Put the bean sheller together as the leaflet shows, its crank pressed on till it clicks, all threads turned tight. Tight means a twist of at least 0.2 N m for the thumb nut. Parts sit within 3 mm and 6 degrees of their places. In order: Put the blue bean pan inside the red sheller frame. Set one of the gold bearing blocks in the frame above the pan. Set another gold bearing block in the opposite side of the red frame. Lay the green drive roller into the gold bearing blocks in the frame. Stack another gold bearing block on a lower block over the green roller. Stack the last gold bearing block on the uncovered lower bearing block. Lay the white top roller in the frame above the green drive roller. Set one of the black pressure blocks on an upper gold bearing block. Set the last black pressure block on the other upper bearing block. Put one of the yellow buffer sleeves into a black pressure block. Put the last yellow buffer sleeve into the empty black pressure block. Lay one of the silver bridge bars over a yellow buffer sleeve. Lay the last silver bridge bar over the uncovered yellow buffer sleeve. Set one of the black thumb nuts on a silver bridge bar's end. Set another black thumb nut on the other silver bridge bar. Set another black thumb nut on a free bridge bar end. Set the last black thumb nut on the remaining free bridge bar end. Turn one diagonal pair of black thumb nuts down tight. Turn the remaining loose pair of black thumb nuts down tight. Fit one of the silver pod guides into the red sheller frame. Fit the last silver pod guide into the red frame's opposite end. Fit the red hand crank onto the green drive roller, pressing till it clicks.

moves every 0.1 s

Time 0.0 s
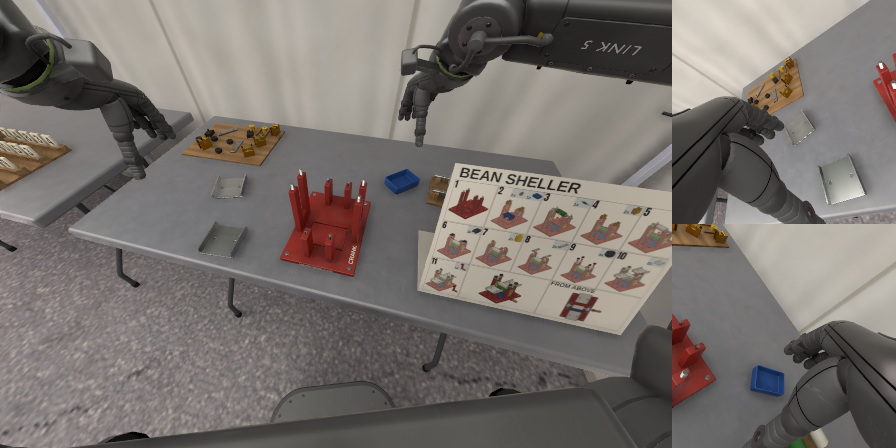C550 R539554355500600500492500600081t513490603i518589604m503590605r489590602l476588586e602514287 L438546324500600500508500400080t513510603i518411604m503410605r489410602l476412586e391503242

R500499499 L500499499
L499499499
L494496499501499500500
L484492499503497500500e495504490
L471487498505495499500e491508482
L457482497507494498500e488513474
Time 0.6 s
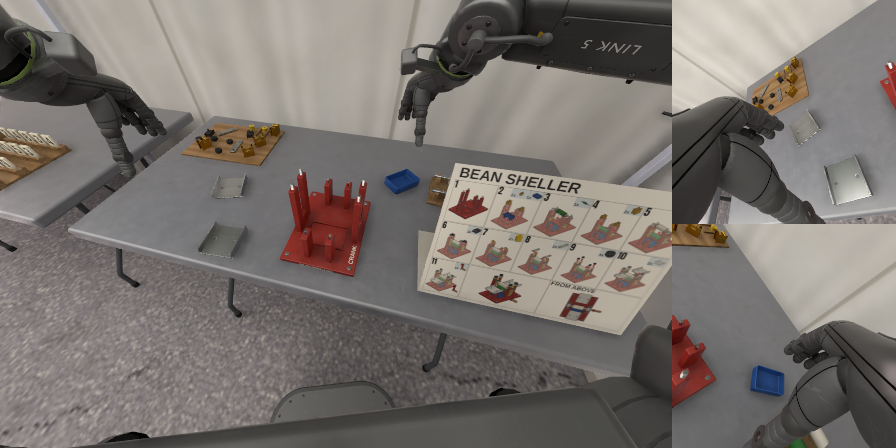C550 R539554355500600500492500600081t513490603i518589604m503590605r489590602l476588586e602514287 L435545324500600501510501401080t513510603i518411604m503410605r489410602l476412586e389504239

L446480495508493498500e484519469
L436479492509492497500e481526465
L430482489509492496500e479534465
L427488487509493495500e478542466
L429496487509495494500e478550472
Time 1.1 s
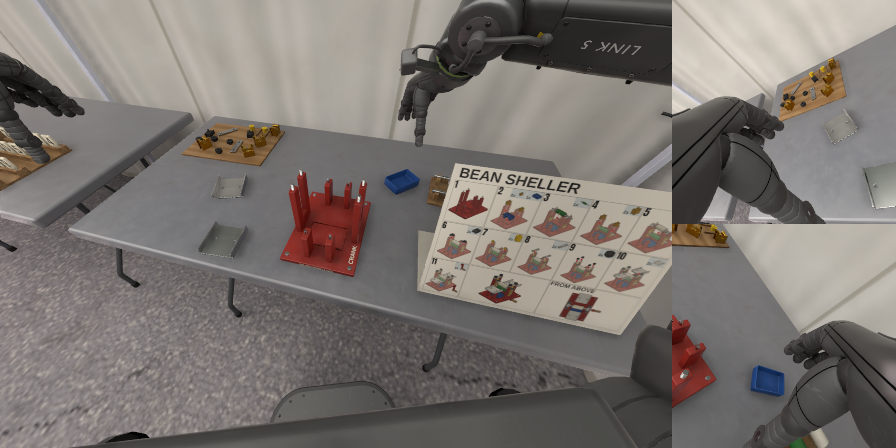C550 R539554355500600500492500600081t513490603i518589604m503590605r489590602l476588586e602514287 L409537322505599514521513403080t513510603i518411604m503410605r489410602l476412586e382515226

L435504490509498493500e479556480
L445512496508502493500e481559491
R501500499 L458518504507505494500e484557504
L472522513506509497500e486556516
L487522522505513499500e489549528
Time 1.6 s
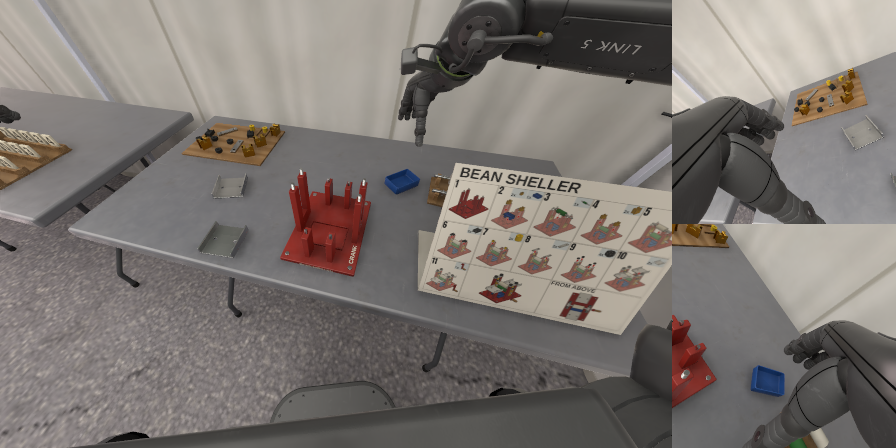C550 R539554355500600500492500600081t513490603i518589604m503590605r489590602l476588586e602514287 L389540321515596524522521405080t513510603i518411604m503410605r489410602l476412586e374538222

L502519530505516502500e493542538
Re500499500 L514514535504518504500e496533545
Re500500500 L523508537504518507500e500523547
L528501536504518509500e503513548
Re500499500 L530495533504517511500e505503544
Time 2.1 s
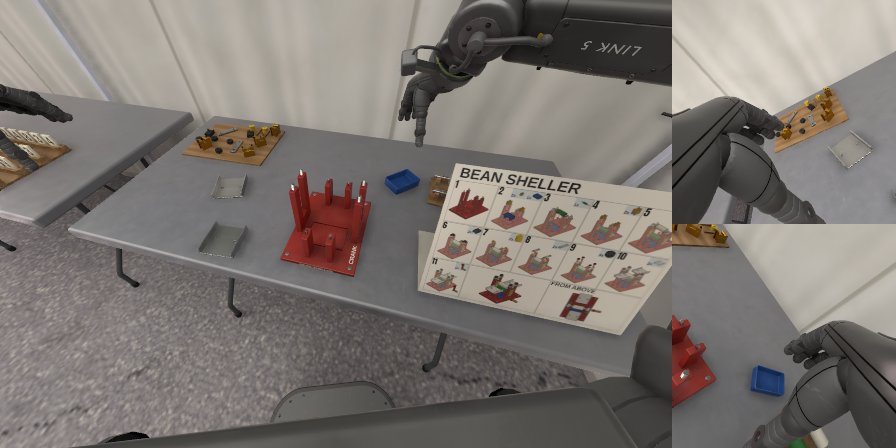C550 R539554355500600500492500600081t513490603i518589604m503590605r489590602l476588586e602514287 L392547335517595526496527404080t513510603i518411604m503410605r489410602l476412586e373551238

Re499499500 L529492529504515511500e506497539
L526491523503512510500e507493532
L521491517503509509500e506493526
L515493511502506507500e504495516
L509495506
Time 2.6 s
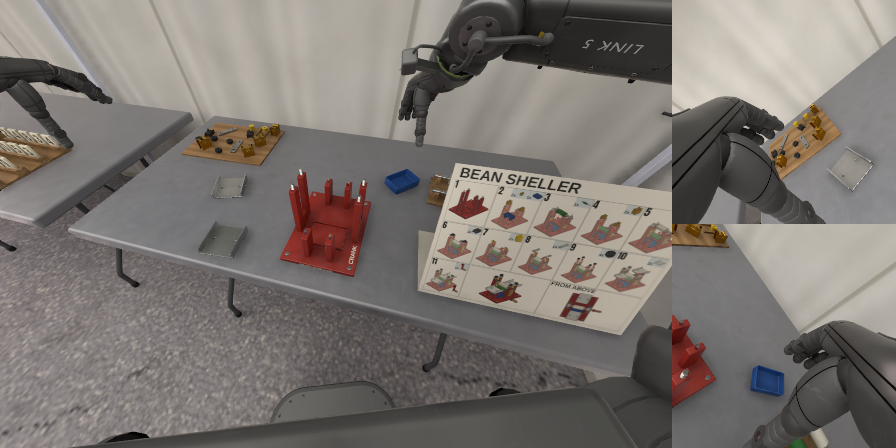C550 R539554355500600500492500600081t513490603i518589604m503590605r489590602l476588586e602514286 L401544345509596528477529407080t513510603i518411604m503410605r489410602l476412586e375549250

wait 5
L501499498
hold
hold
L501499498
hold
hold
hold
R498500498499500502500
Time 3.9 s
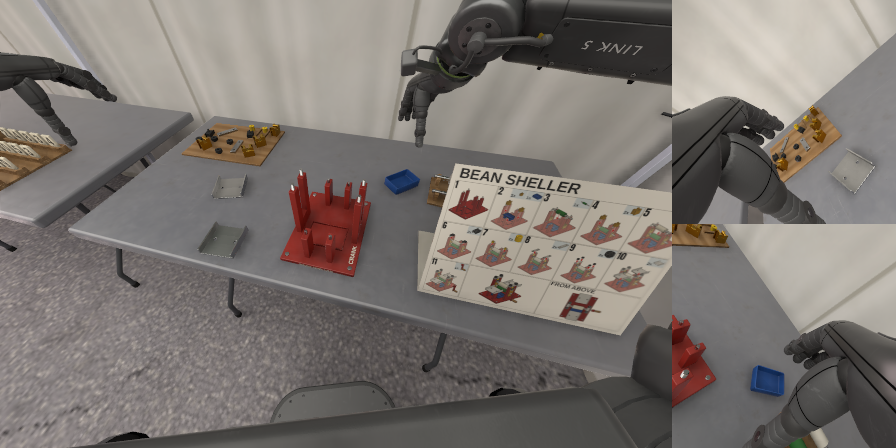C550 R539554355500600500492500600081t513490603i518589604m503590605r489590602l476588586e602514286 L402544345508596528475529408080t513510603i518411604m503410605r489410602l476412586e375549251

R494501495497502507500
R486502492494503515500
R478503487489506524500
R469501483484509533500e505510502
R462495479478512541500e506511501
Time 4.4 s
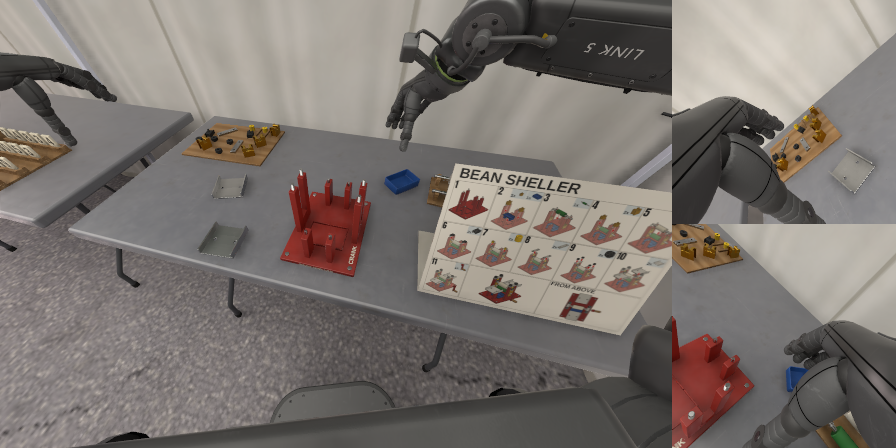C550 R530555351473596489497511599081t513490603i518589604m503590605r489590602l476588586e604516287 L402544345508596528475529408080t513510603i518411604m503410605r489410602l476412586e375549251

R456486477472516549500e507512500
R454474478466520556500e509516501
R456461481459525563500e511518500
R463447488451529567500e513520499
R475435498442532571500e514522498 L501499499
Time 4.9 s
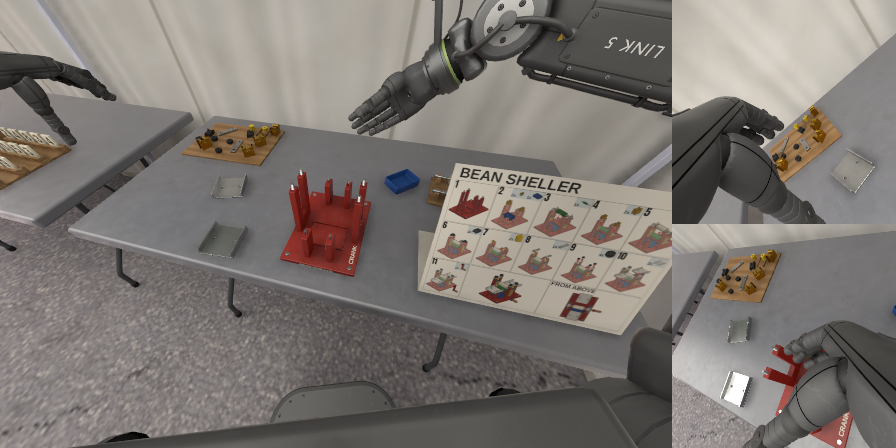C550 R510540343410534473498558581081t513490603i518589604m503590605r489590602l476588586e607522287 L402544345508596528475529408080t513510603i518411604m503410605r489410602l476412586e375549251

R491427511434533574500e514523497
R510425526427534575500e514523496
R527433539420532575500e513524496
R534450547414529572500e509520499
R530472550411524569500e502514504
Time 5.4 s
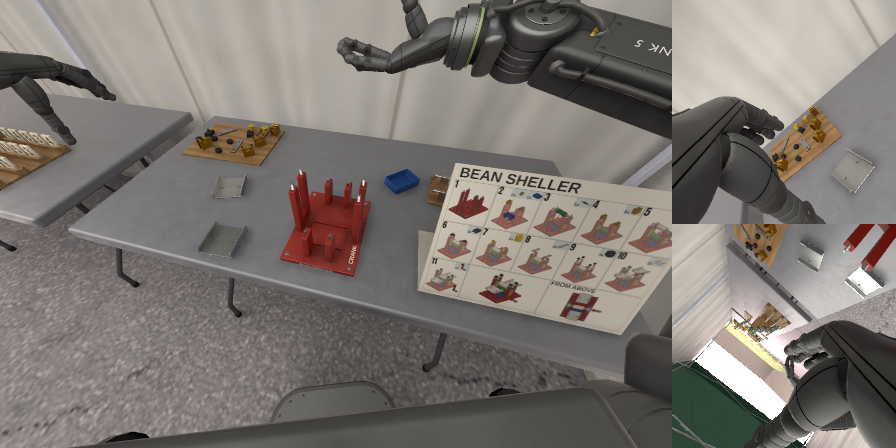C550 R515511357428441536440579511081t513490603i518589604m503590605r489590602l476588586e612530285 L402543345508596528475529408080t513510603i518411604m503410605r489410602l476412586e375549251

R529487553410521568500
R545497558412525572500
R576506560415532574500e506522501
R603520551419538573500e514529492
R614536532423539569500e518531486
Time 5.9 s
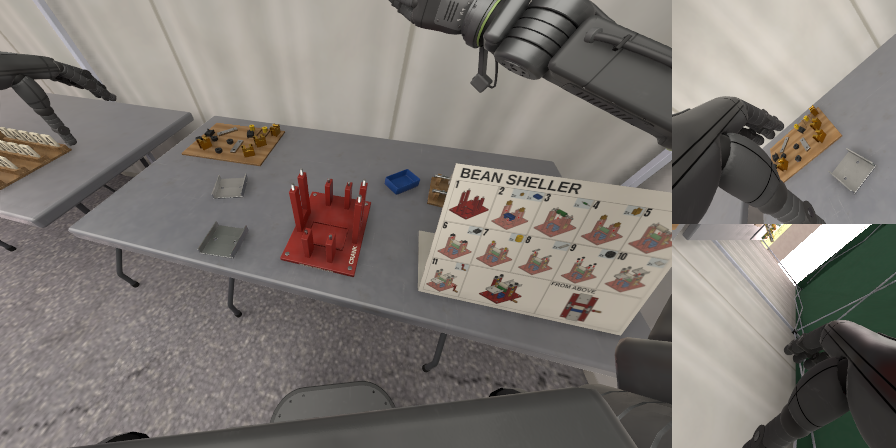C550 R543513382503494600401485502081t513490603i518589604m503590605r489590602l476588586e614536286 L402544345508596528475529408080t513510603i518411604m503410605r489410602l476412586e375549251

R607549510428536563500e519531482
R590554489433531557500e517524481
R571552473439525550500e515520481
R554545462445520543500e514516480
R540536457452515535500e511512483
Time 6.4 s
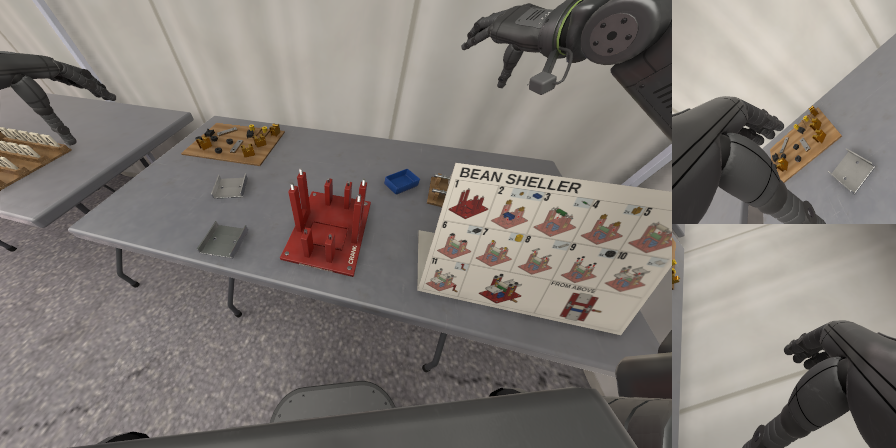C550 R575536375508578562441453566081t513490603i518589604m503590605r489590602l476588586e621546278 L402543345508596528475529408080t513510603i518411604m503410605r489410602l476412586e375549251

R529527457460512528500e509508485
R520519461467508522500e507507488
R513512469476506516500
R508507478484503510500
R504503488491502505500
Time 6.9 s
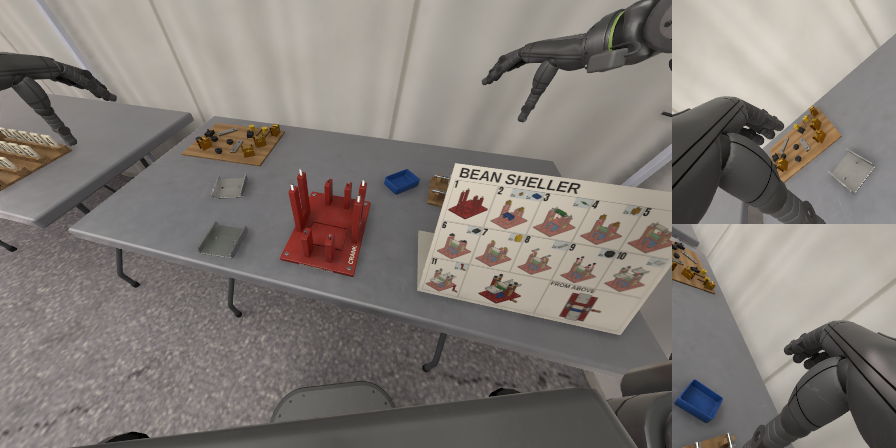C550 R581544361489595529459469586081t513490603i518589604m503590605r489590602l476588586e624549272 L402544345508596528475529408080t513510603i518411604m503410605r489410602l476412586e375549251

hold
hold
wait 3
R500499498
R500499497
hold
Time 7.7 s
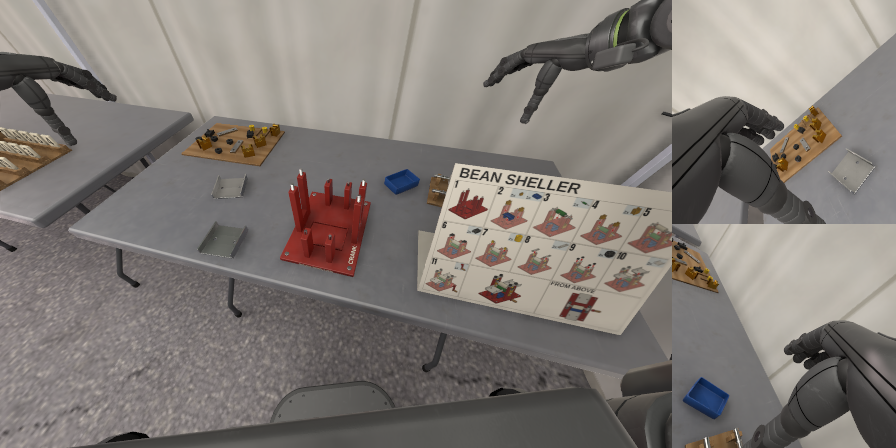C550 R581544360488596527460471587081t513490603i518589604m503590605r489590602l476588586e624548272 L402544345507596528475529408080t513510603i518411604m503410605r489410602l476412586e375549251

hold
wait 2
R500498499 L500498499
R500493499e499495502 L500494499e500494501
R500486499e499488502 L500486499e500486501
R500478499e500478501 L500477499e500477500
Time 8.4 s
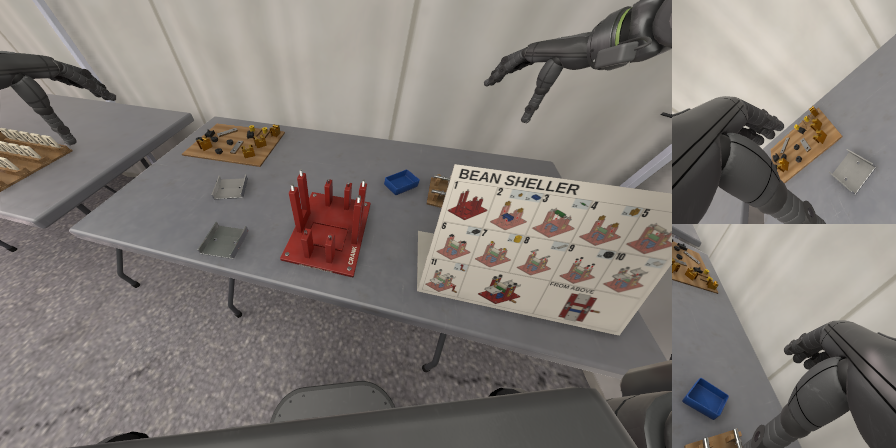C550 R581543360488596527460471587081t513490603i518589604m503590605r489590602l476588586e624549272 L402544345507596528475529408080t513510603i518411604m503410605r489410602l476412586e375549251

R500470499e499471501 L500470498e500471501
R500463499e498468503 L500463498e501468504
R500464499e498469504 L500464499e501469504
R500465499e498470503 L501466499e501469504
R500471499e499472501 L501471499e500472502
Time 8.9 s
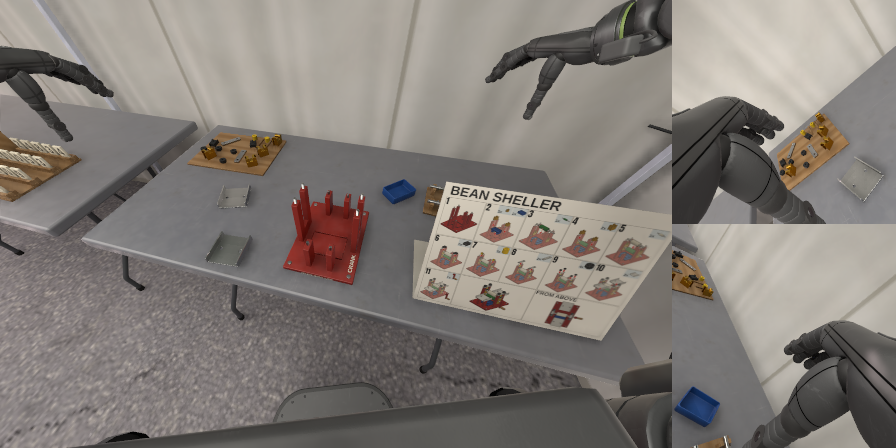C550 R581542360488596527460471587081t513490603i518589604m503590605r489590602l476588586e623547273 L402542345507596528475529408080t513510603i518411604m503410605r489410602l476412586e375547252

R500472499e500473501 L500472499e500473501
R500472498e500472500 L500472499e500472501
R500470498e500471501 L500470499e500470501
R500469499e500470500 L500469499e500469501
R501470499e500470500 L500470498e500469500
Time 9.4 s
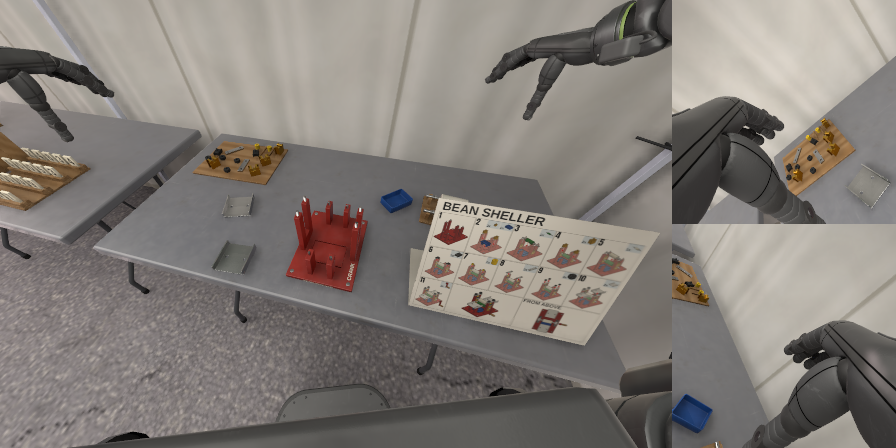C550 R581542360488596527460471587081t513490603i518589604m503590605r489590602l476588586e623548273 L402542345507596528475529408080t513510603i518411604m503410605r489410602l476412586e375548252

R501474499e501471499 L500474498e500471499
R500481499e501477498 L500481499e499477498
R500489499 L500489499
hold
hold
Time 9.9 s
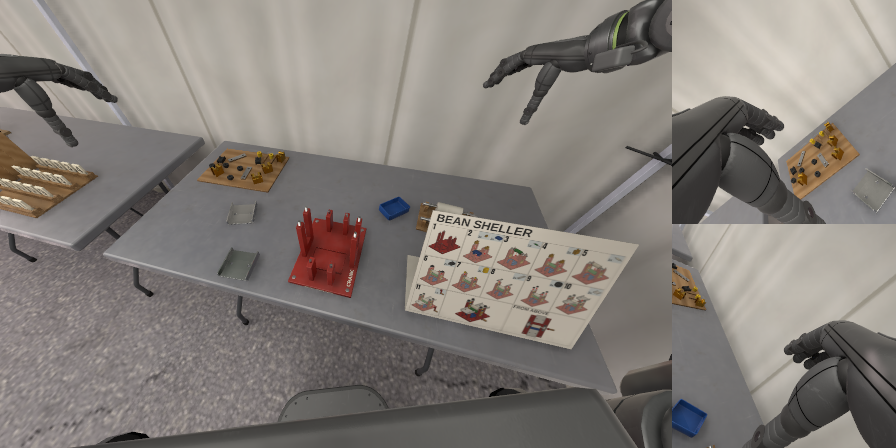C550 R581544360488596527460471587081t513490603i518589604m503590605r489590602l476588586e624549272 L402544345507596528475529408080t513510603i518411604m503410605r489410602l476412586e375549251

hold
B501500499
B506500496
B514501491
B524501484
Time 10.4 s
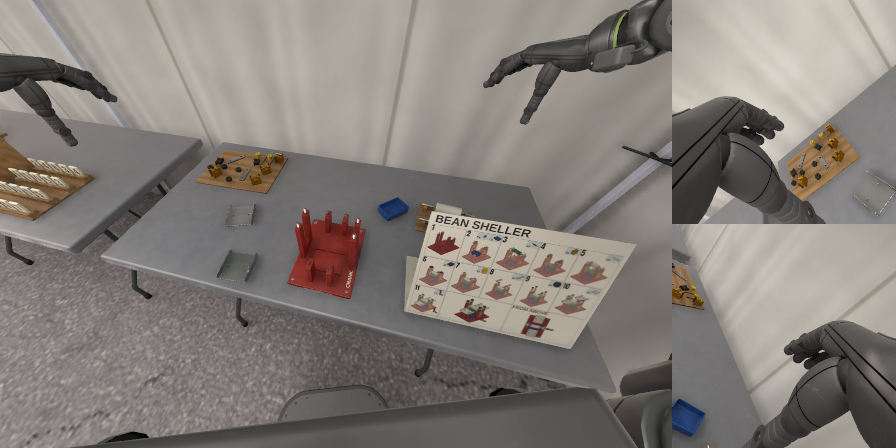C549 R581543361488596527460471587081t513490603i518589604m503590605r489590602l476588586e624549274 L402544345507596529475530408080t513510603i518411604m503410605r489410602l476412586e375549253

B533501478
B542500473
B548501469
B553501465
B557501462
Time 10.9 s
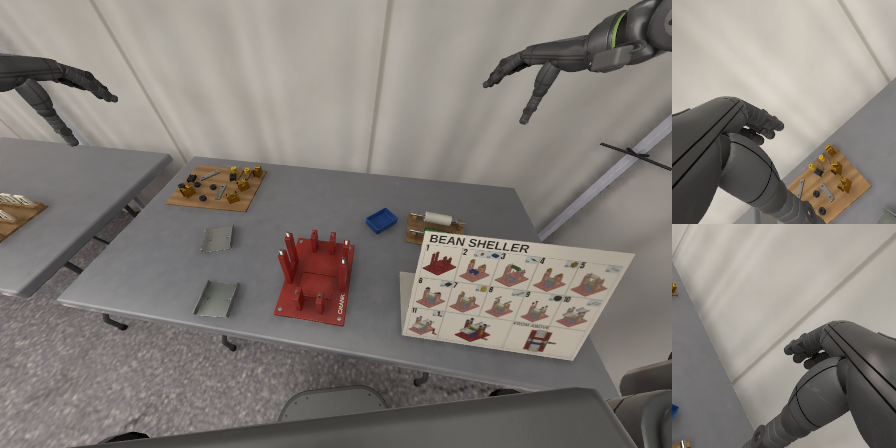C550 R581544361488596527460471587081t513490603i518589604m503590605r489590602l476588586e624549273 L402544346508596528475529408080t513510603i518411604m503410605r489410602l476412586e375549252

B560500461
B560500460
B559500461
B556501463
B553501466
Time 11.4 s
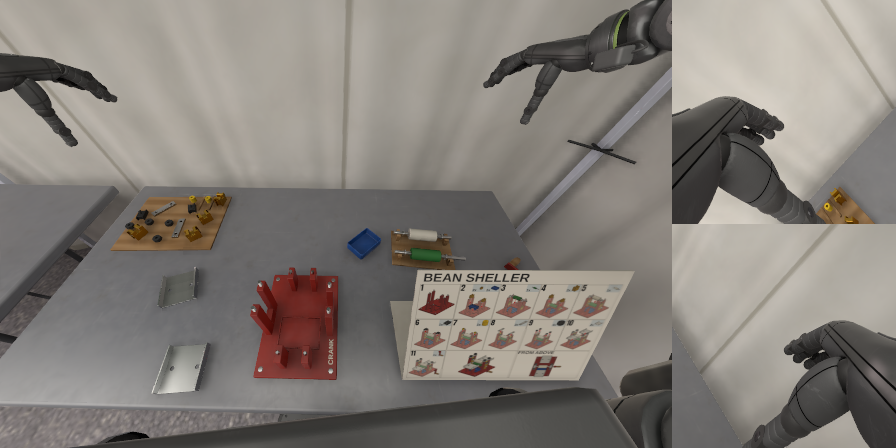C550 R581544360488596526460471587081t513490603i518589604m503590605r489590602l476588586e624549273 L402544345508596528475529408080t513510603i518411604m503410605r489410602l476412586e375549255

B547501469
B541500473
B532500478
B524500484
B514501490
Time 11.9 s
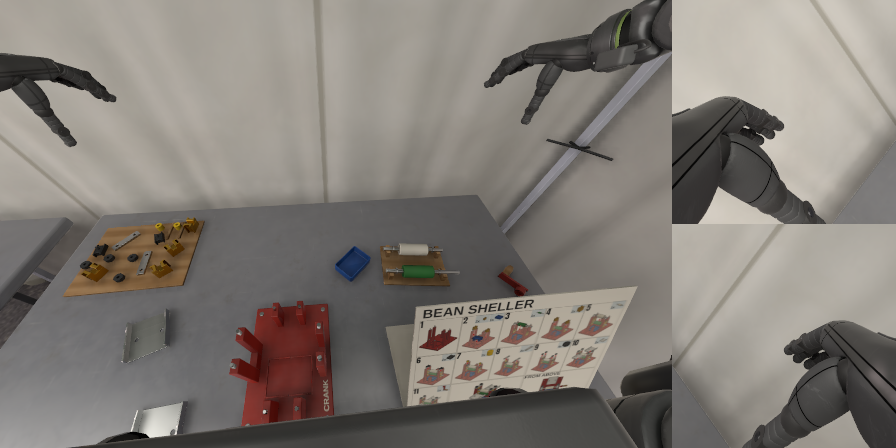C550 R581544360488596526460471587081t513490603i518589604m503590605r489590602l476588586e624549271 L402544344507596528475529407080t513510603i518411604m503410605r489410602l476412586e375549249

hold
hold
hold
hold
hold
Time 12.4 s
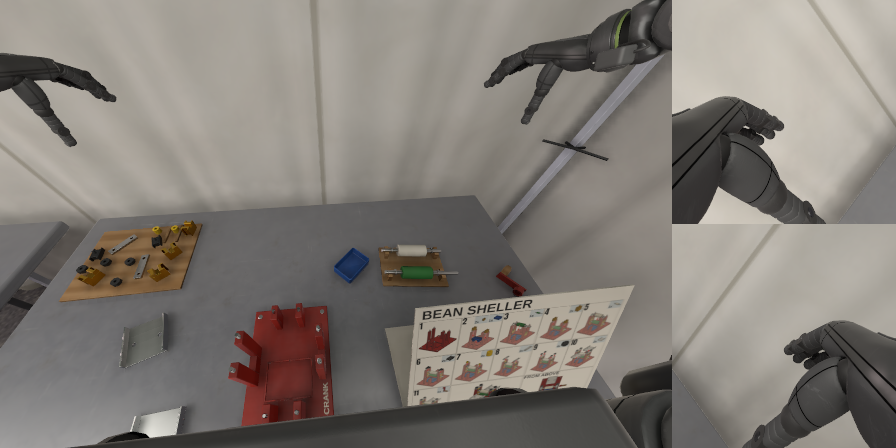C550 R581543360488596527460471587081t513490603i518589604m503590605r489590602l476588586e624549273 L402544345507596528475529408080t513510603i518411604m503410605r489410602l476412586e375549252

hold
hold
hold
hold
Re500497499
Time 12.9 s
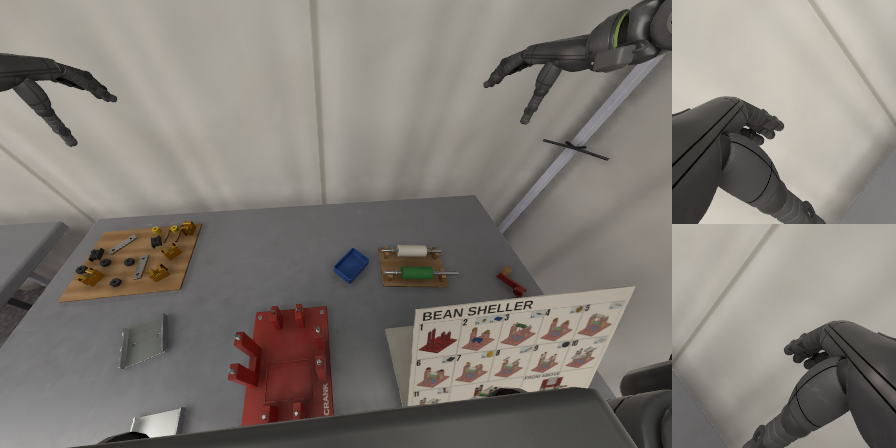C550 R581544360488596527460471587081t513490603i518589604m503590605r489590602l476588586e624549272 L402544345507596528475529408080t513510603i518411604m503410605r489410602l476412586e375549251

Re501491496
Re502486493
R500499499e503484490
Re502482491
Re501483493
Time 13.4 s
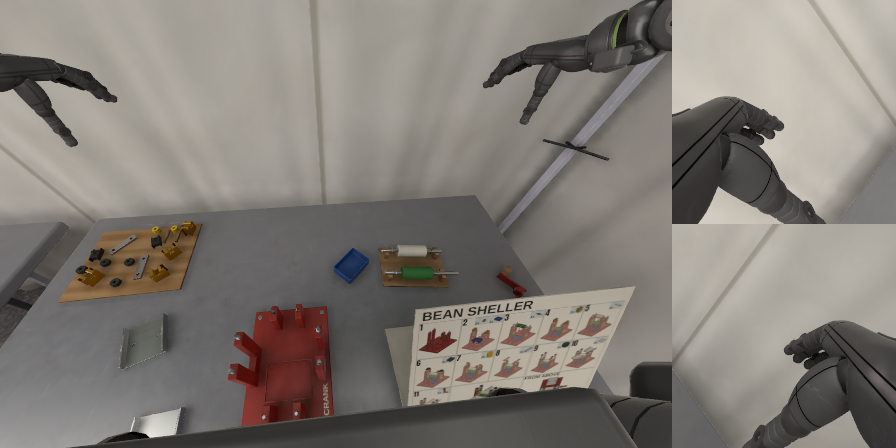C550 R581544360488596527460471587081t513490603i518589604m503590605r489590602l476588586e625544270 L402544345507596528475529408080t513510603i518411604m503410605r489410602l476412586e375549251

Re501483492
Re501485492
Re500484493
Re500484492
Re499483493
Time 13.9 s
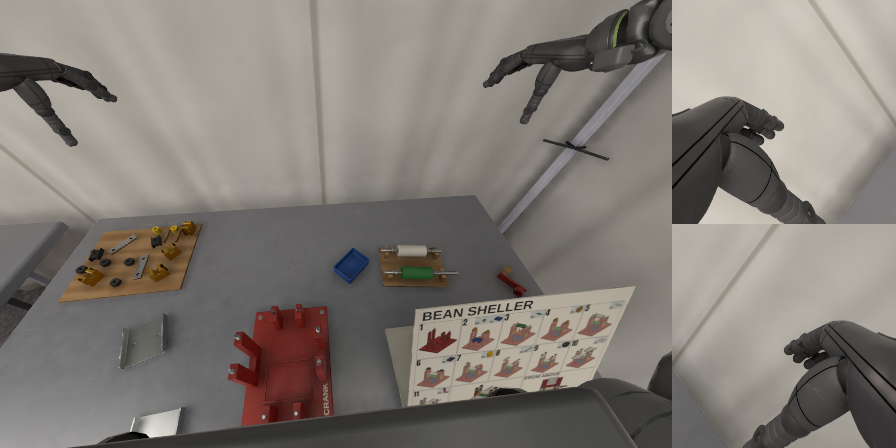C550 R581544360488596527460471587081t513490603i518589604m503590605r489590602l476588586e625538266 L402544345507596528475529408080t513510603i518411604m503410605r489410602l476412586e375549251

Re499485494
hold
hold
hold
hold
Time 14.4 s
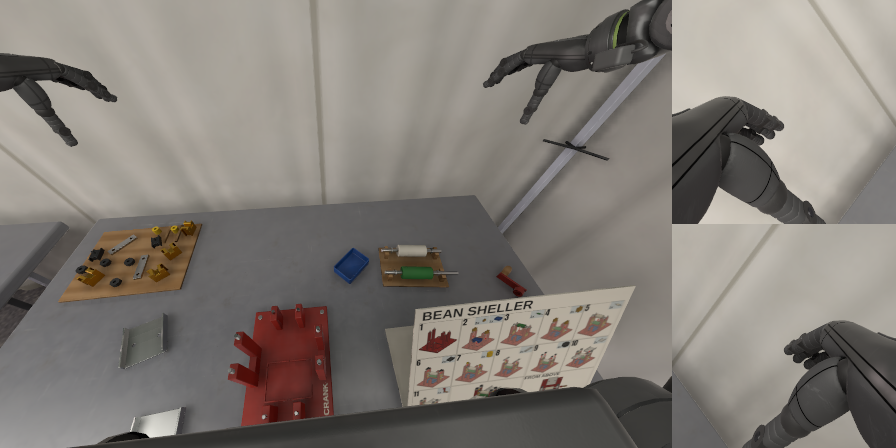C550 R581544360488596527460471587081t513490603i518589604m503590605r489590602l476588586e625534265 L402544345507596528475529408080t513510603i518411604m503410605r489410602l476412586e375549251

hold
R487519496499498499500
R474539493497495498500
R463556490496493497500
R459561489495493497500e498505508
R458561488496493497500e497504510
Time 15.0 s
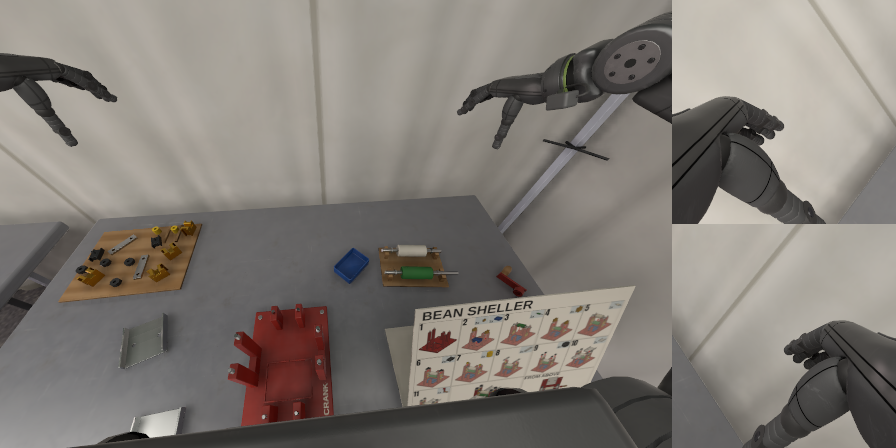C550 R572558359490597523454475585081t513490603i518589604m503590605r489590602l476588586e625537266 L402544345507596528475529408080t513510603i518411604m503410605r489410602l476412586e375549251

R458561487496492497500e495504514
R458561487496492497500
R458562487496492498500
R458562488495492498500
R458562488495492498500e486509530
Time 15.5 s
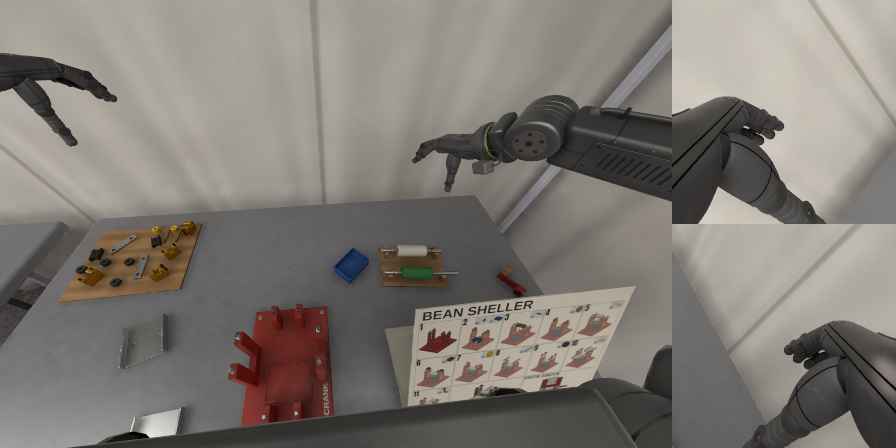C550 R555583354492598516445482581081t513490603i518589604m503590605r489590602l476588586e622538273 L402544345507596528475529408080t513510603i518411604m503410605r489410602l476412586e375549251

R458561488496493497500
R458561487496493497500
R458561487496493497500
R458561487496492497500
R458561488496492498500
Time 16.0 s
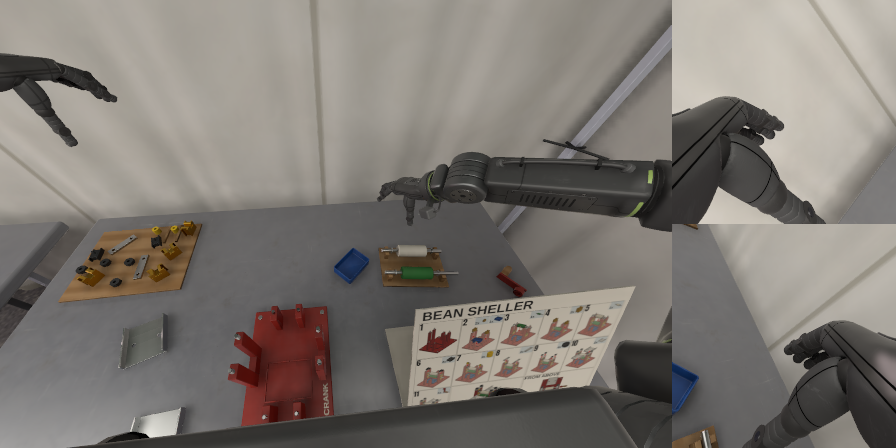C550 R539608350495599509436490576081t513490603i518589604m503590605r489590602l476588586e614543287 L402544345507596528475529408080t513510603i518411604m503410605r489410602l476412586e375549251

R458562488496492498500e465524539
R458562488496493498500
R458562488496493497500
R459561488496493497500
R461558488496493497500
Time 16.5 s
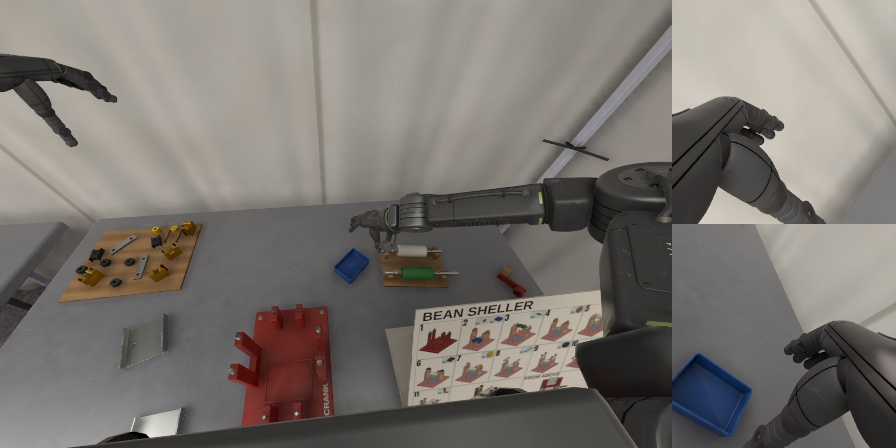C550 R524630346498600503429496570081t513490603i518589604m503590605r489590602l476588586e600554301 L402544345507596528475529408080t513510603i518411604m503410605r489410602l476412586e375549251

R472542491
R484523494499497499500
R495508498
hold
hold
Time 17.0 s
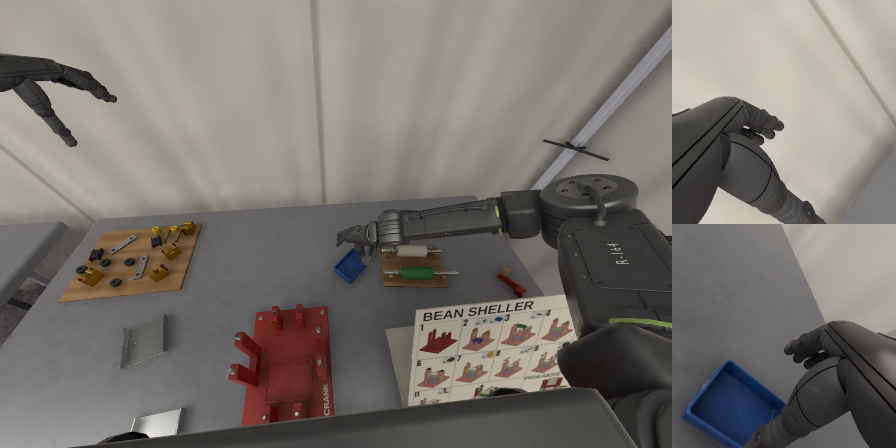C550 R515644343500600500425500566081t513490603i518589604m503590605r489590602l476588586e593562305 L402544345508596528475529408080t513510603i518411604m503410605r489410602l476412586e375549251

hold
hold
hold
R501499500
R502499500
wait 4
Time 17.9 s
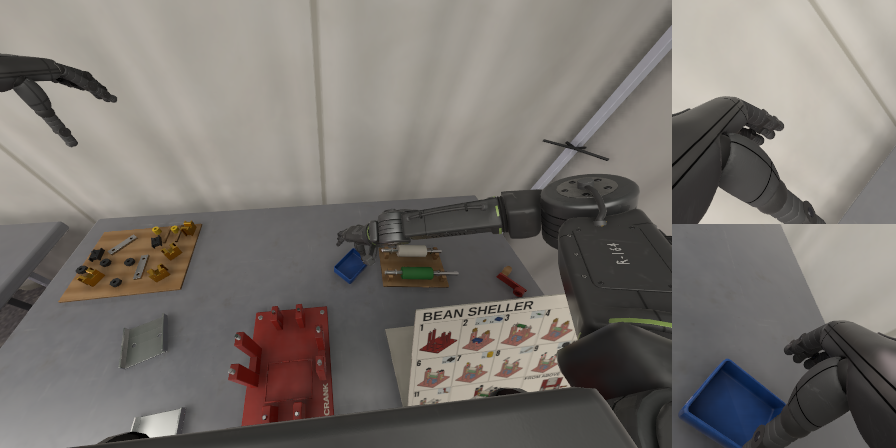C550 R515644343500600500425500566081t513490603i518589604m503590605r489590602l476588586e593562305 L402544345508596528475529408080t513510603i518411604m503410605r489410602l476412586e375549251

R500516497
R500531496
R501542495e489530500
R501541496e490527499
R501533497
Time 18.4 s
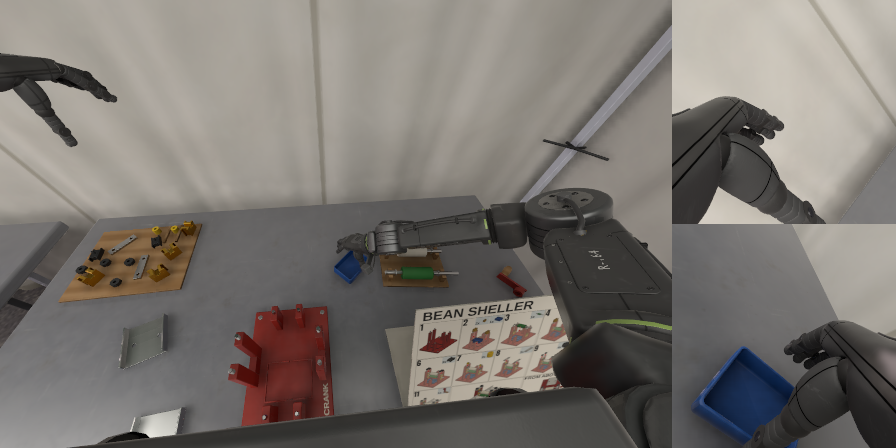C550 R515653343500600500425500566081t513490603i518589604m503590605r489590602l476588586e591569305 L402544345508596528475529408080t513510603i518411604m503410605r489410602l476412586e375549251

R501524498
R501514499
hold
hold
Rt500502501i500498501m500497500r500497500l500498501
